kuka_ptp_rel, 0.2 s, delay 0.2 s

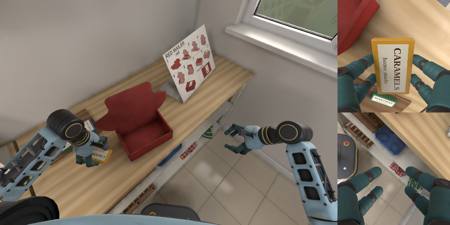R joints -7 29 3 116 57 -85 10, 417 -220 128, 24 50 -83, 96 0 28, 36, tips 19 -26 131, 19 26 131, -19 27 131, -19 -27 131. L joints -20 45 2 132 43 -103 18, 307 312 123, 0 1 -100, -99 16 0, 52, tips 19 33 130, 19 -35 131, -19 -35 131, -19 34 131. Torso joints 800. Base. Head 6 54. Camera 123 8 691, 59 6 -81, 10 -99 0

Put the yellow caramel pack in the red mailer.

R: PTP_REL {A1 -0.14, A2 0.01, A3 0.09, A4 0.14, A5 0.03, A6 0.01, A7 0.00}
R: GRIP(36.3)
L: PTP_REL {A1 13.13, A2 -4.25, A3 -11.26, A4 -7.09, A5 -0.72, A6 -1.32, A7 -4.19}
L: GRIP(36.7)
